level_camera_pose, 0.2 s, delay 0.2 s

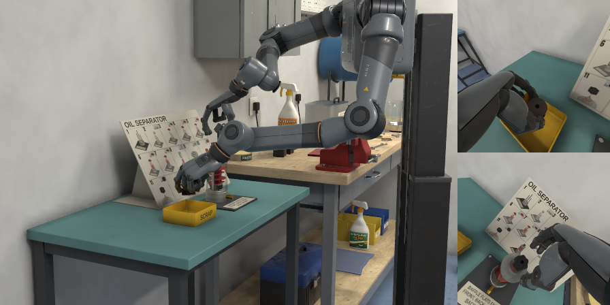R -32 273 1937, 0 100 -1, -93 0 37, 56, tips 17 10 124, 27 84 125, 6 83 125, -13 41 63. L -113 413 1728, -20 87 46, 87 -6 49, 21, tips 17 -21 123, 26 -72 125, 6 -45 63, -14 -43 56. Base. Camera 502, 0 17 98, 100 0 0
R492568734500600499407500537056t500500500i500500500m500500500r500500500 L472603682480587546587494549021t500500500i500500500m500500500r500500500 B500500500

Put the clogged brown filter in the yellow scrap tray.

R507563748500600500406500534058m500501500r500499504 L472604683480587546587494549006t502488498i499512497
